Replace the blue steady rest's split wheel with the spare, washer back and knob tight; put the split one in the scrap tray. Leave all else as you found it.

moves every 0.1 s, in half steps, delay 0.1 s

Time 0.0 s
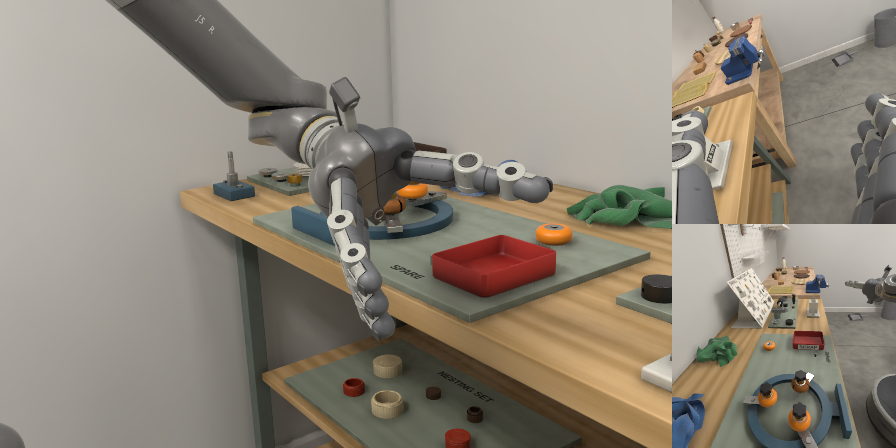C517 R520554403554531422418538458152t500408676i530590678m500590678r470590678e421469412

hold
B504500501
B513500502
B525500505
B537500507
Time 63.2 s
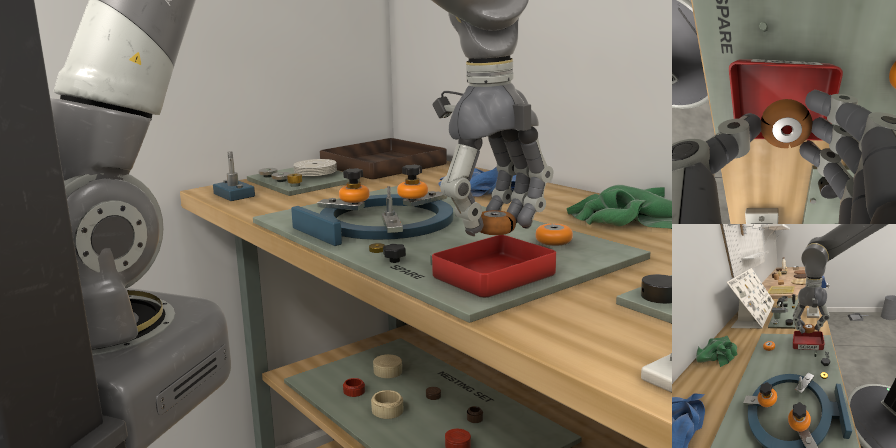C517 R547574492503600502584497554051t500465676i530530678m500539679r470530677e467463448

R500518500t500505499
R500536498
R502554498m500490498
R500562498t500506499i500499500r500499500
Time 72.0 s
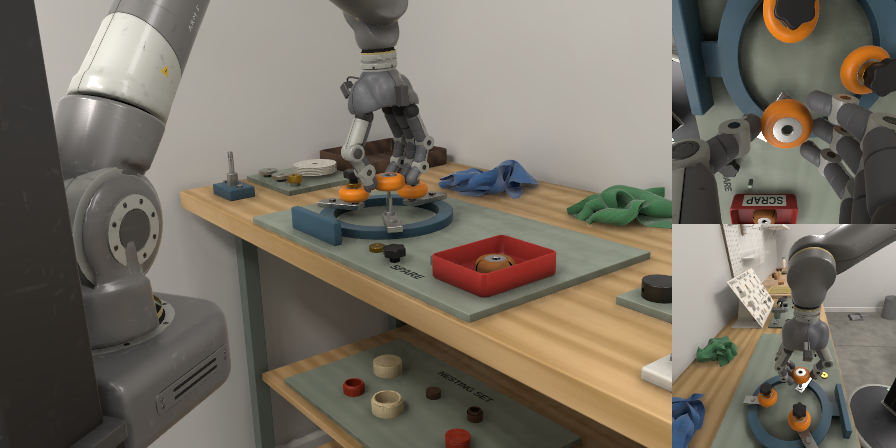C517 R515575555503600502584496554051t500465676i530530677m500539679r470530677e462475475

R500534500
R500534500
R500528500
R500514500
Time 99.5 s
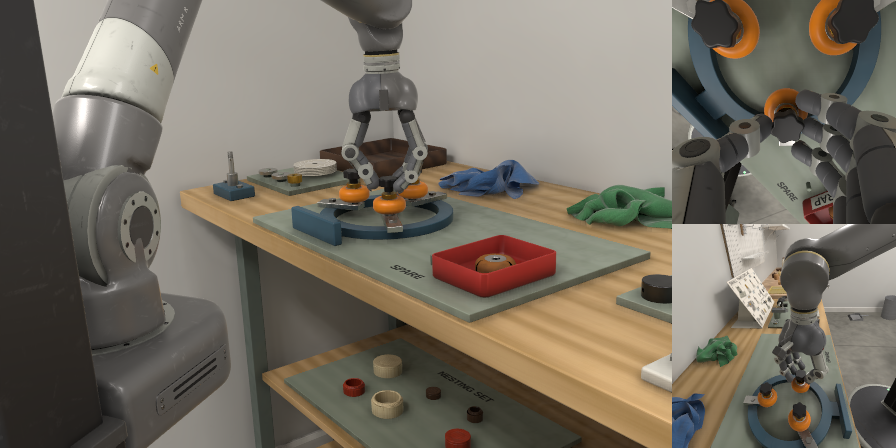C517 R515574556500600500599500487028t500476675i530520677m500528678r470520677e456477481

R500502504502606500500
R502502504502608500500
R502502502500608502500
R502502502500606502500
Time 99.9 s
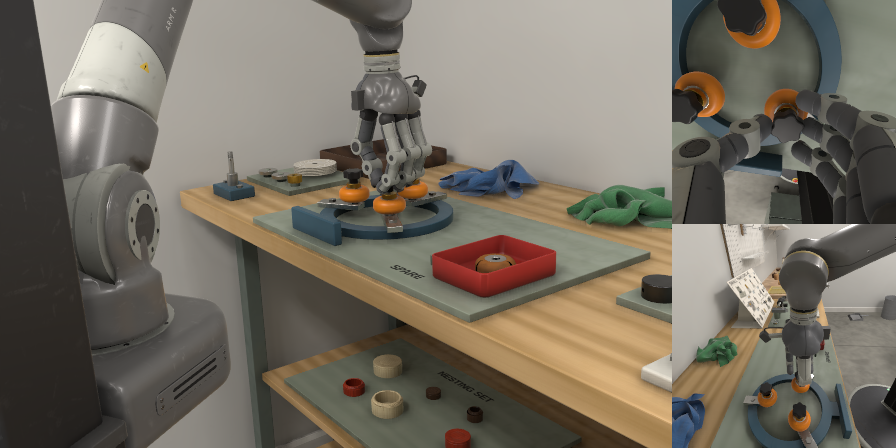C517 R515574557500600500549500413028t500476675i530520677m500528678r470520677e450480487

R502502502500610500500
R504502500500612500500
R504502500500612500500
R504502500500612500500
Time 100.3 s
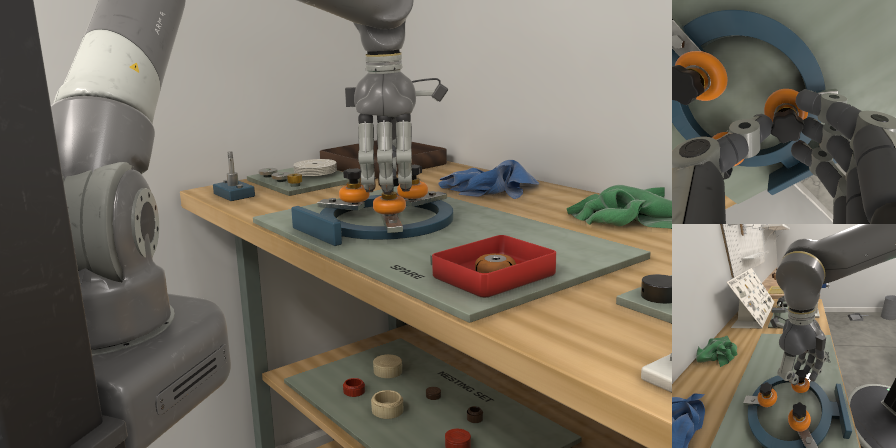C517 R516574557500600500468500405028t500476675i530520677m500528678r470520677e445484492

R504502498500612500500
R502502498500606500500t500503499m500494499
R502502498500594500500t500501500m500499500
R502502498500572500500t500499500i500501500m500501500r500501500
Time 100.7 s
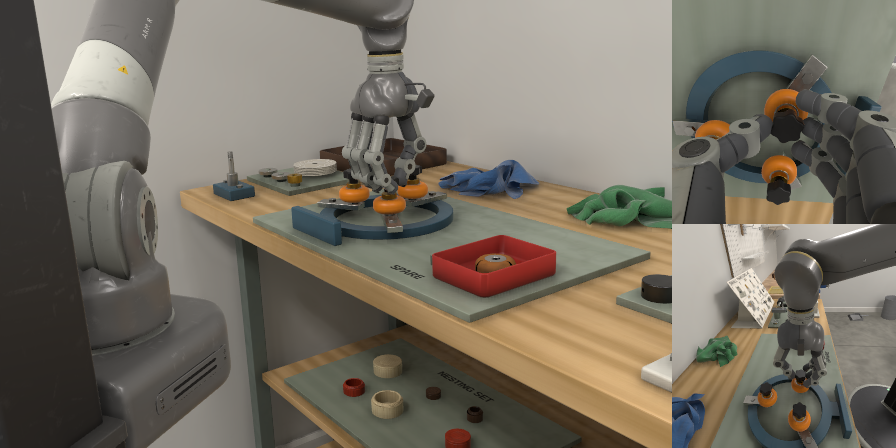C517 R516574556500600500414500449029t500476676i530520677m500528678r470520677e441488496

R502502500500536500500t500497500i500503500m500503500r500503500e486518515
Rt500496500i500505500m500503500r500505500
R500500500t500493500i500508500m500506500r500508500
R500498498500488500500t500493500i500508501m500504500r500508501
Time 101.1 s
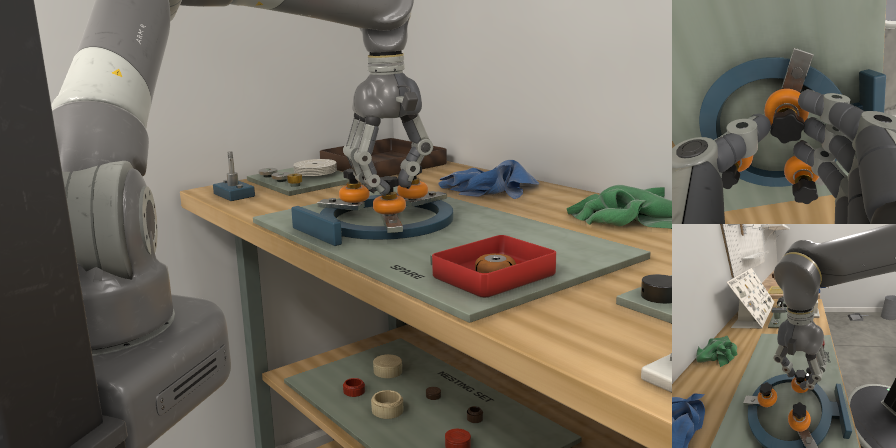C517 R517575557500600500404500471037t500472676i530525677m500532679r470525677e438491499

R496498498500458500500i500506501m500500499r500506501
R494498497500426500500i500504501r500504501
R496498498500404500500i500502500
R500500500500392500500t500499500
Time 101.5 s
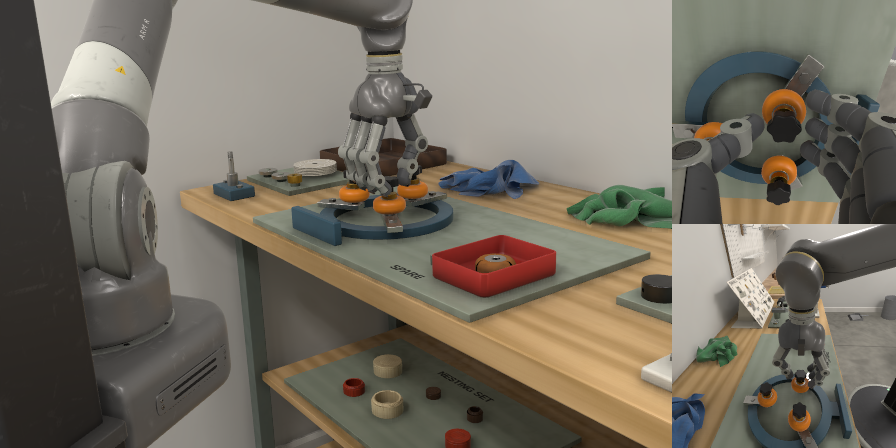C517 R516574556500600500430500429042t500467676i530531678m500533678r470531678e441487495

R500500500500388500500m500499500
R500500500500388500500
R500498500500388500500
R500498500500388500500
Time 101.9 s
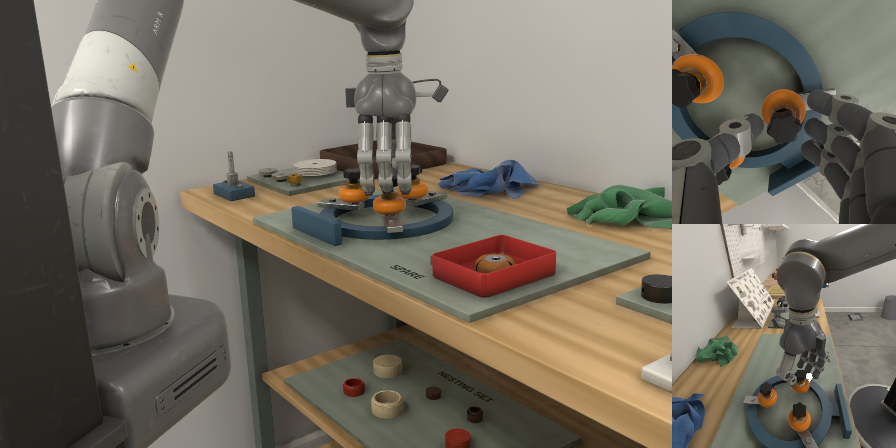C517 R516574556500600500497500400042t500466676i530531678m500532678r470531678e445483491

R500500500500390500500
R498500500500390500500
R500500500502392500500
R500500500502394502500
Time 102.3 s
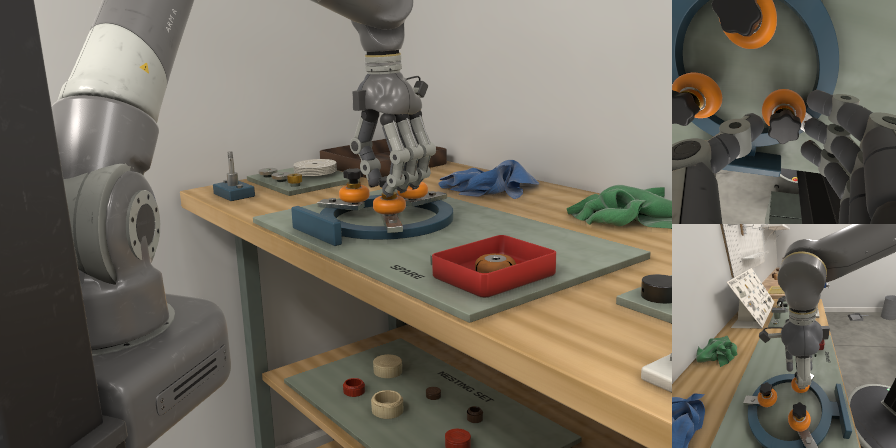C517 R516574556500600500579500439042t500466676i530531678m500532678r470531678e452479485

R500500498500394500500
R500500500500394500500
R498498500500394500500
R500500498500394500500
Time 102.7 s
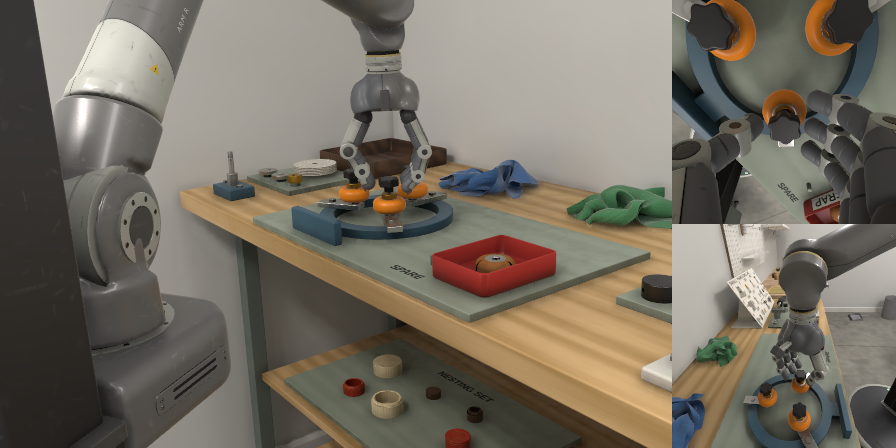C517 R516574556500600500600500506042t500466676i530531678m500532678r470531678e456478482

R500500498500394500500
R500500500500394500500
R500500500500392500500
R502500500500394500500
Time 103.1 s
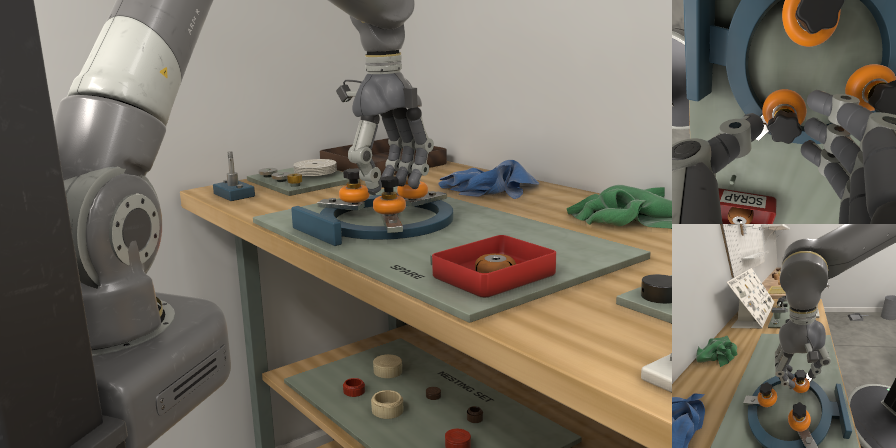C517 R516574556500600500565500576042t500466676i530531678m500532678r470531678e461477478

R502500498500394500500
R500500498498394500500
R500500500498394500500
R500500502500394500500
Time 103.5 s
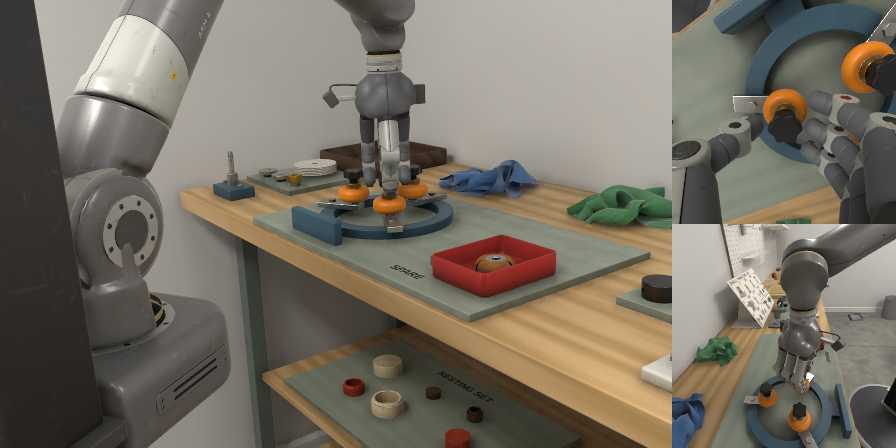C517 R516574556500600500479500598042t500466676i530531678m500532678r470531678e467477475

R500500500500396500500
R500500498500398500500
R500500500500398500500
R502500502500398500500
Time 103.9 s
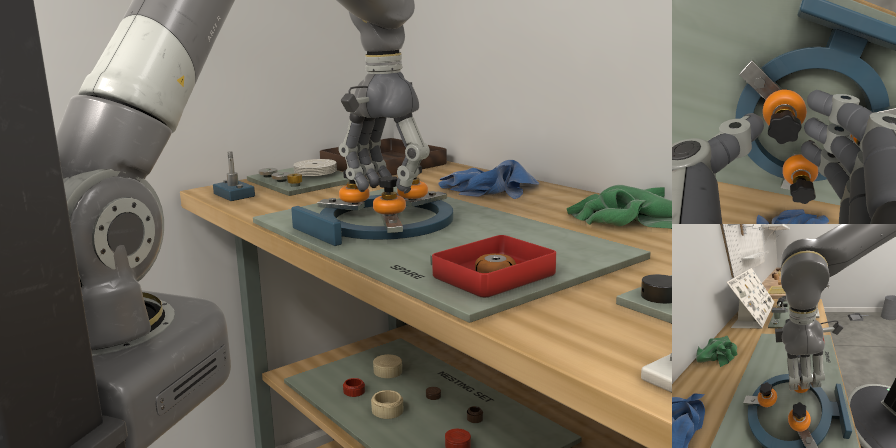C517 R516574556500600500416500554042t500466676i530531678m500532678r470531678e471477472

R500500500500398500500
R500500500500398500500
R500500500500400500500
R500500500500410500500
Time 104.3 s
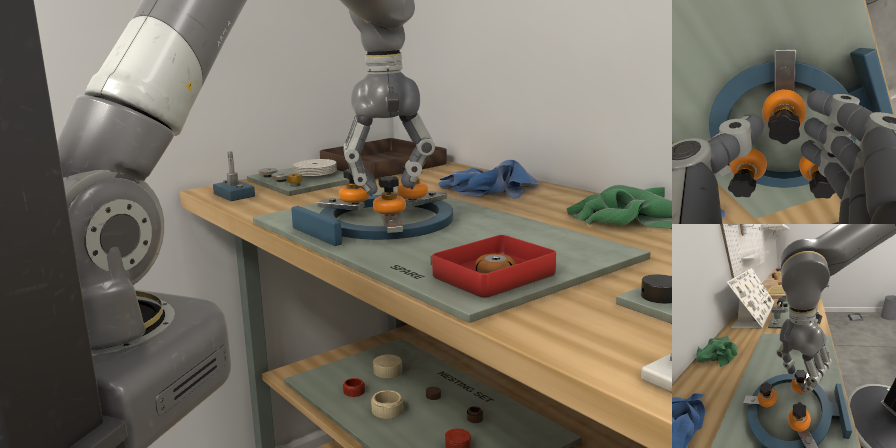C517 R516574556500600500402500479042t500466676i530531678m500532678r470531678e475477470

R500500500500424500500t500504500i500496500m500497500r500496500
R502500502500452500500t500505500i500495500m500490500r500495500
R502500502500478500500m500495500r500495500
Rt500505500i500495500m500496500r500495500
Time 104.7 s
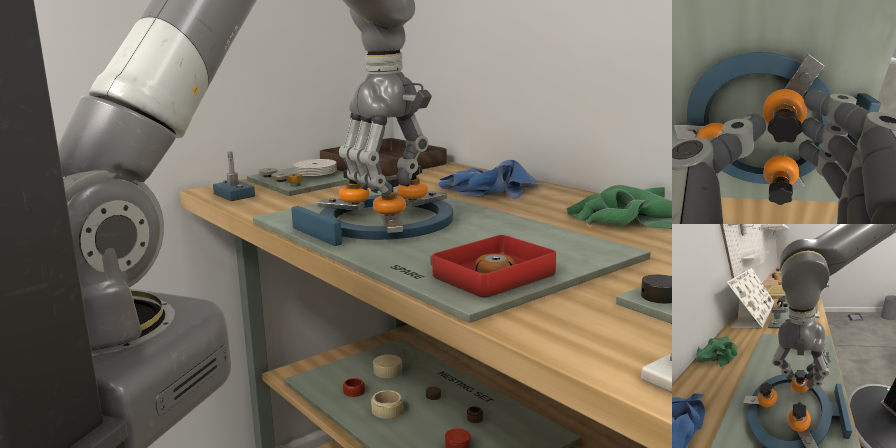C517 R516574556500600500418500443034t500470676i530527678m500527678r470527678e478478469

Rt500505500i500495500m500501500r500495500
Rt500501500i500501500m500499500r500499500
R502500500t500502499i500501499m500497499r500500499
R502500500500506500500t500504498i500500499m500495499r500499499
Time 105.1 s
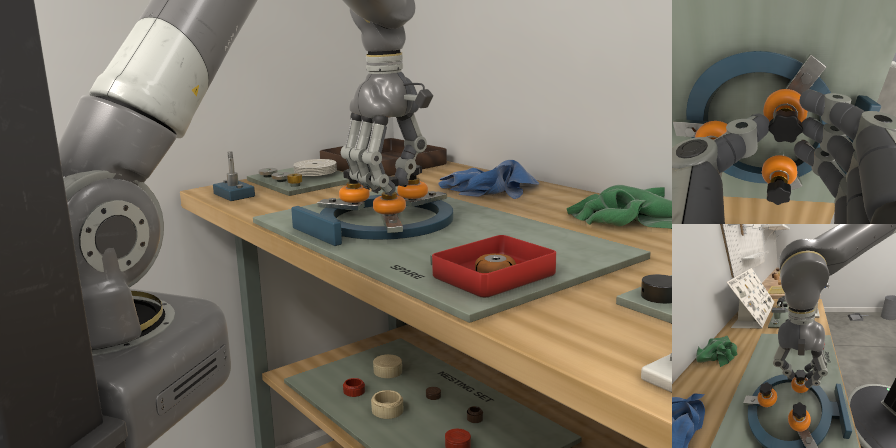C517 R516574556500600500418500443032t500473676i530525678m500528678r470524678e478478469

R502500500500534500500t500506498i500497499m500494498r500498499
R502500498500564500500
R500500498500586500500m500493499r500498500
R498500498500598500500i500498500r500498500
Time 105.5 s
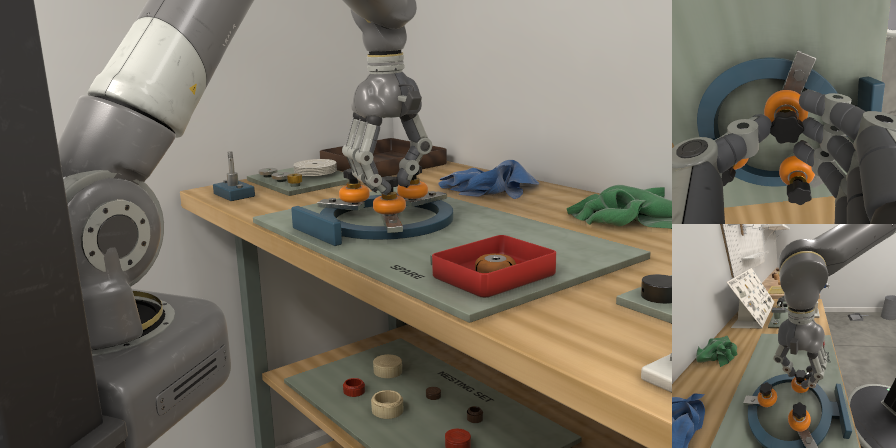C517 R517574556500600500402500482029t500475675i530523677m500528678r470522677e476478470

R498500498500602500500m500492499
R500500498500602500500t500504499m500492498
R500500498500602500500t500505499i500499500r500499500
R500500498500602500500
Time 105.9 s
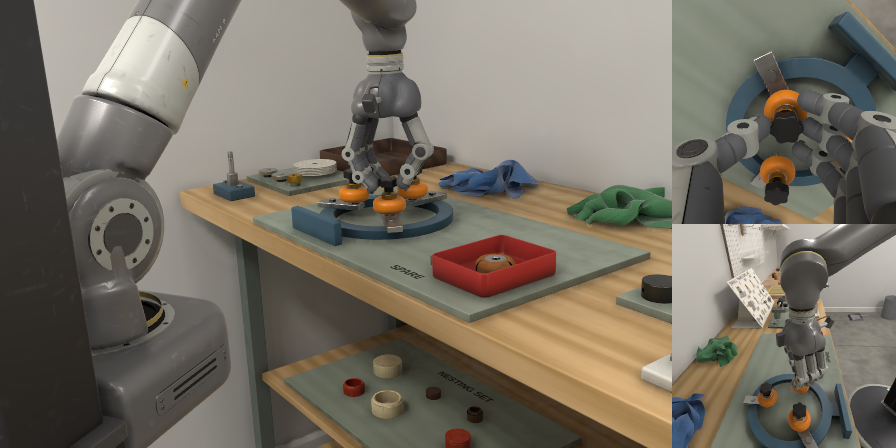C517 R516574556500600500417500557029t500475675i530521677m500527678r470521677e471477472

R498500498500602500500
R498500500500602500500i500499500m500492498r500499500
R498500500500602500500
R498500500500602500500m500491498
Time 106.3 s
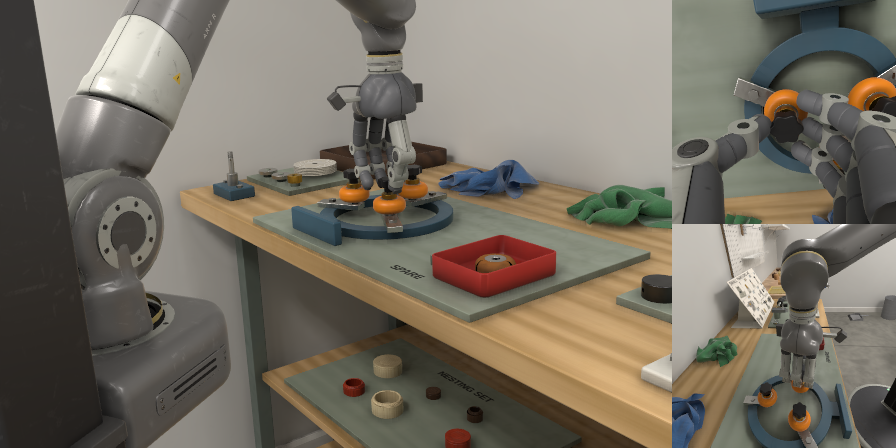C517 R516574555500600500481500598029t500475675i530521677m500527678r470520677e467476474

R498500500500602500500
R498500500500602500500
R498500500500602500500
R498500500500604500500
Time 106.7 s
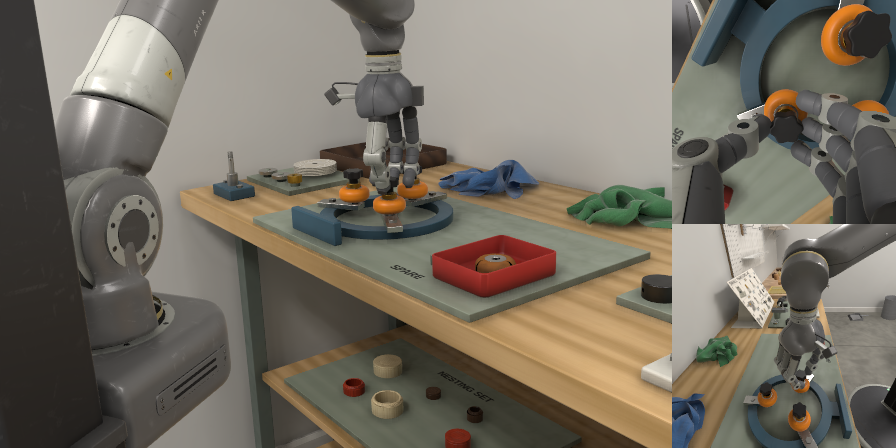C517 R515574556500600500555500583029t500475675i530520677m500527679r470519677e463476477

R498500500500606500500
R500500502500606500500
R500500502500606500500
R500500502500606500500
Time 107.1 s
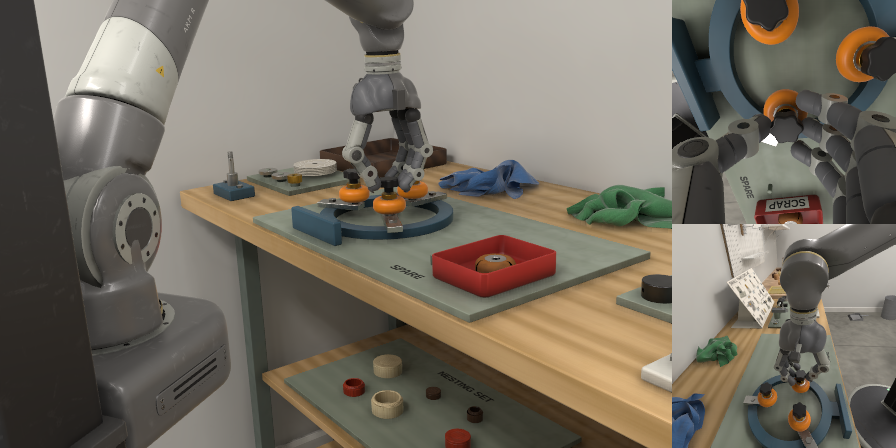C517 R515574556500600500598500517029t500475675i530520677m500527679r470519677e458477480

R500500502500608500500
R500500502500608500500
R500500500500608500500
R500500500500606500500e471512523
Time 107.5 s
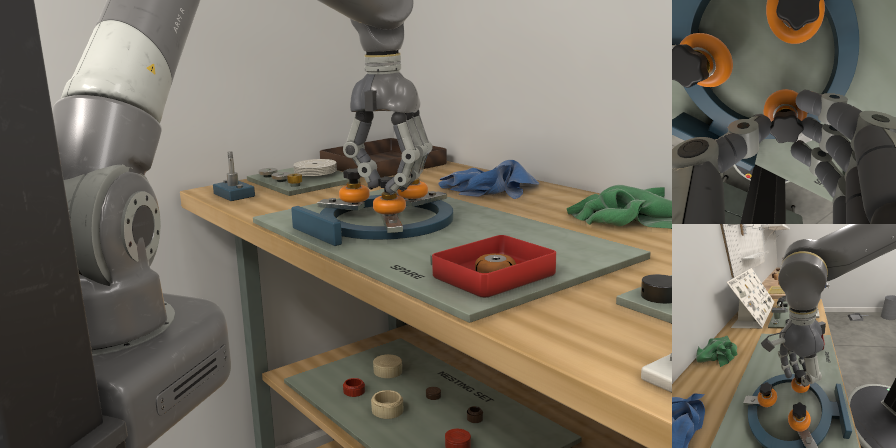C517 R515574556500600500586500448029t500475675i530520677m500527679r470519677e454478483

R502500500500606500500
R502502502500608500500
R502500500500610500500
R502500500500612500500
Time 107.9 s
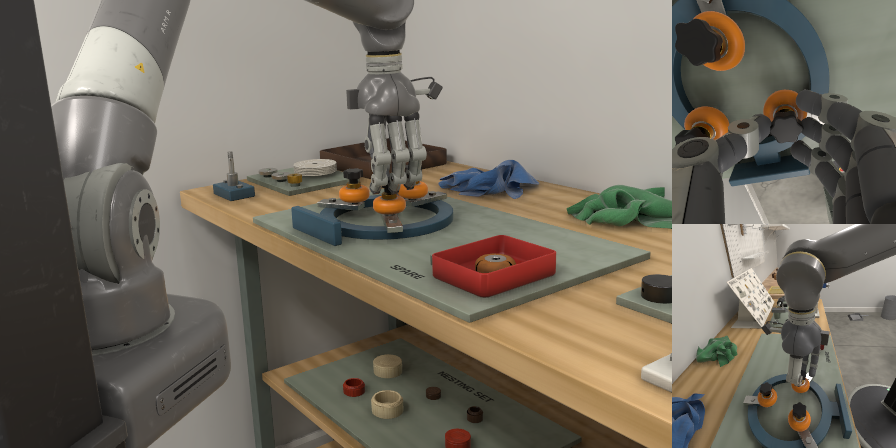C517 R516574556500600500510500400029t500475675i530520677m500527679r470519677e447482489

R502502500500612500500
R502502500500612500500
R502500500500612500500
R502500498500606500500t500503499m500495499
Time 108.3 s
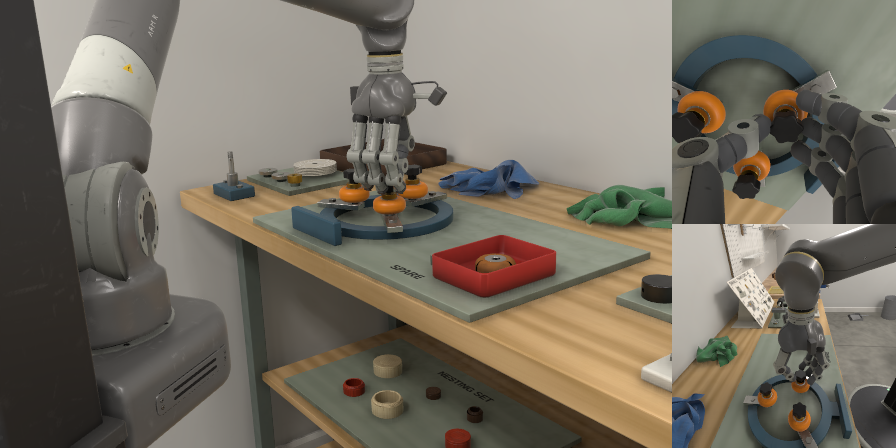C517 R516574556500600500431500427029t500475675i530520677m500527679r470519677e441487495

R500502498500594500500t500501500m500499500
R500502498498570500500t500499500i500501500m500501500r500501500e470536531
R500500500498536500500t500497500i500503500m500503500r500503500
Rt500496500i500505500m500504500r500505500
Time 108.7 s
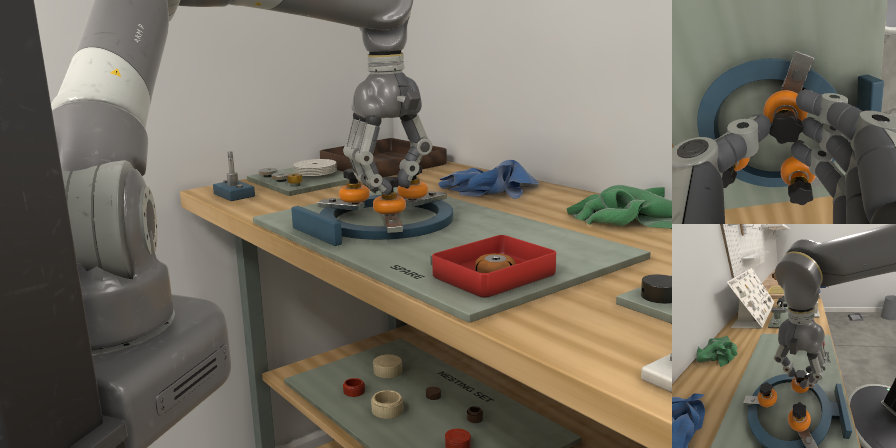C517 R516575556500600499404500472032t500474676i530521677m500529679r470520677e436493500

Rt500493500i500508501m500506500r500509501
R500500498500486500500i500508501m500502499r500509501
R498500500500456500500
R498500498500426500500
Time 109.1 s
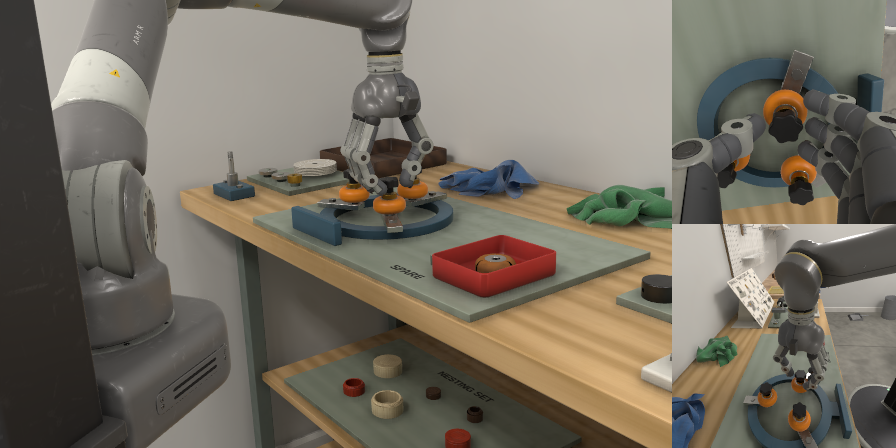C517 R516575556500600500409500458041t500467676i530529678m500532678r470529678e437491499

R498500498500404500500i500502500r500502500
R500500500500392500500
R500498500500390500500
R500498500500390500500
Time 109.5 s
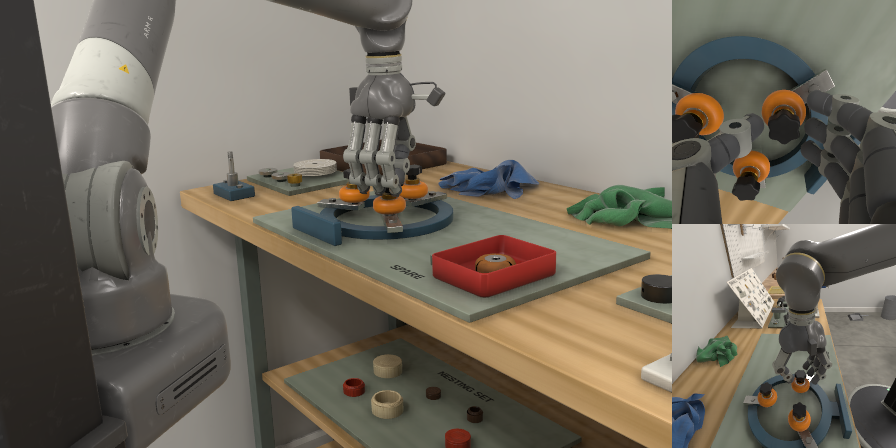C517 R516575556500600500465500406042t500467676i530531678m500532678r470531678e442485493

R500500500500388500500
R500500500500388500500
R500500500500388500500
R498500500500390502500
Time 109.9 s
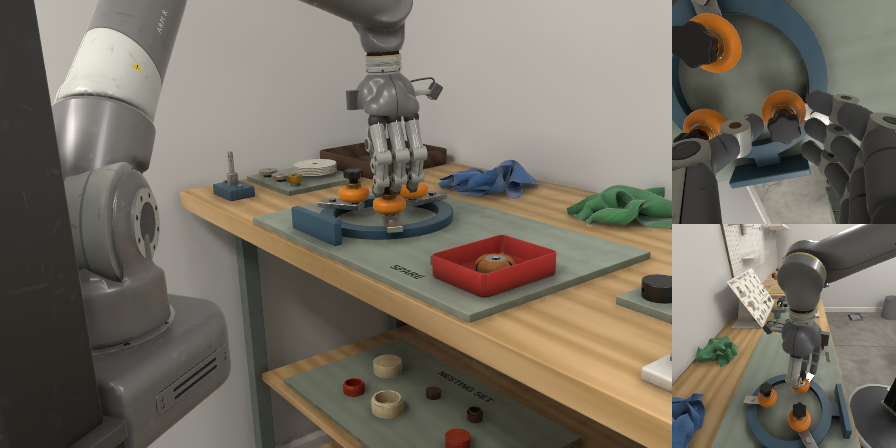C517 R516575556501600500548499412042t500467676i530531678m500532678r470531678e448481488

R500500500500392502500
R500498498500394500500
R500498498502394500500
R498500500500394500500
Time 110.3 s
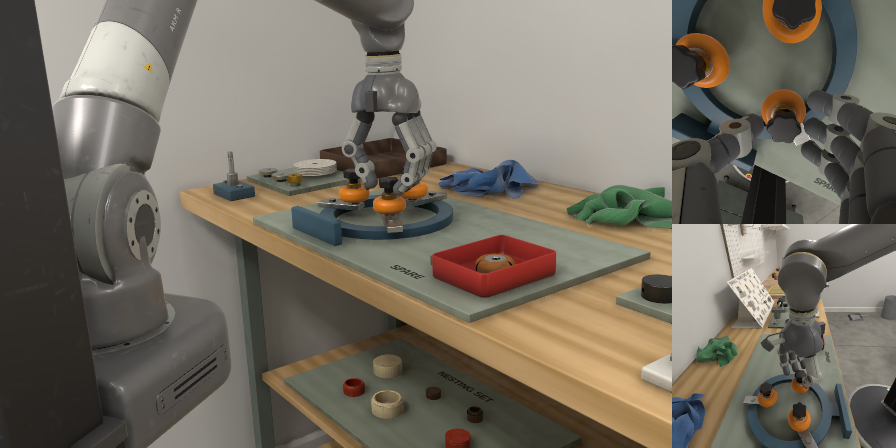C517 R516575556500600500597500476042t500467676i530531678m500532678r470531678e454478483

R500500500500394500500
R500500500500394502500
R500500498500394502500
R502500498500394500500
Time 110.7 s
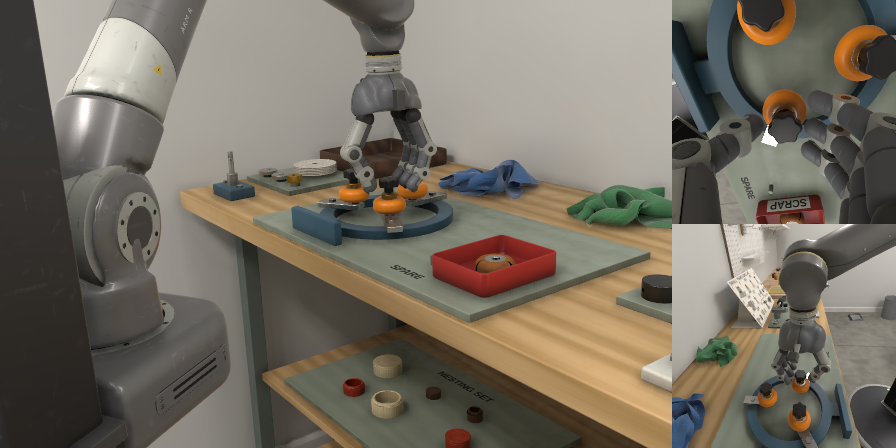C517 R516575556500600500589500545042t500467676i530531678m500532678r470531678e458477481

R500500500500394500500
R500500500500394500500
R500500500500394500500
R500498500500394500500
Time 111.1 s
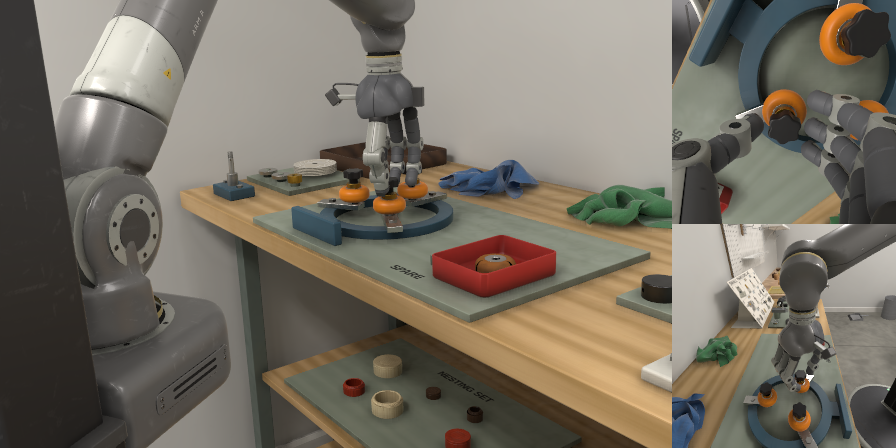C517 R516575556500600500519500598042t500467676i530531678m500532678r470531678e464476477

R500500500500394500500
R502500500500394500500
R502500500500394500500
R500500500500396500500
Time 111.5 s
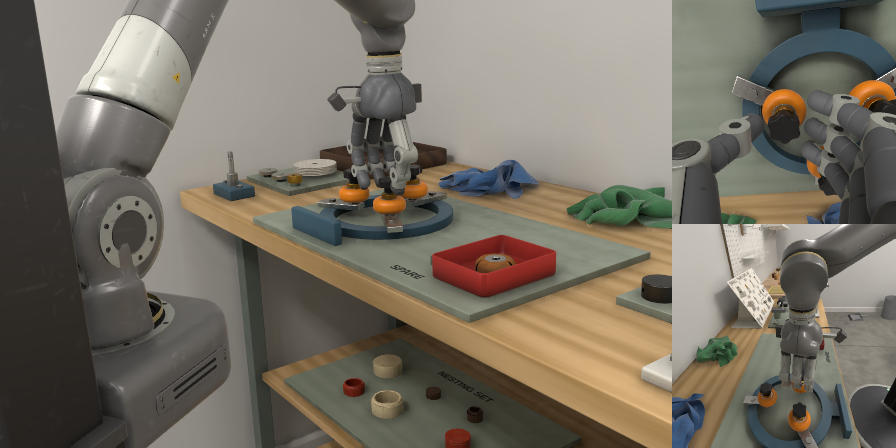C517 R516575556500600500442500581042t500467676i530531678m500532678r470531678e469477474

R500500500500396500500
R500500500500396500500
R500500500500398500500
R500500500500398500500
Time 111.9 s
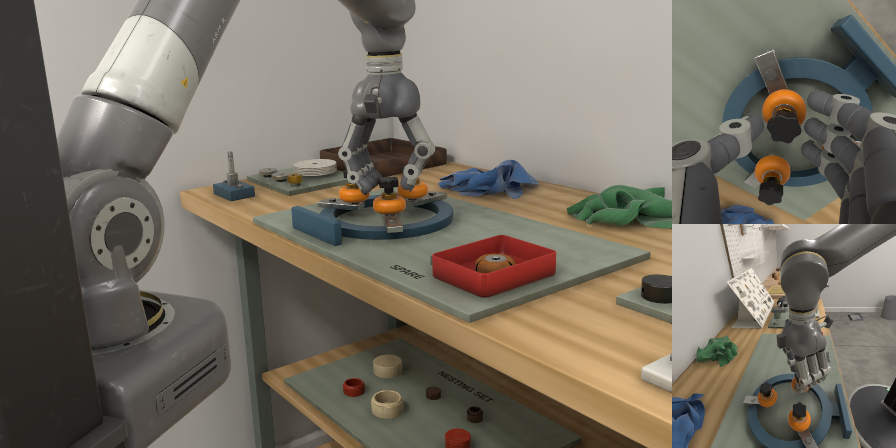C517 R516575556500600500401500516042t500467676i530531678m500532678r470531678e473477472

R500500500500400500500
R500500500500410500500
R500500500500426500500t500504500i500496500m500495500r500495500
R502500502500454500500i500491500
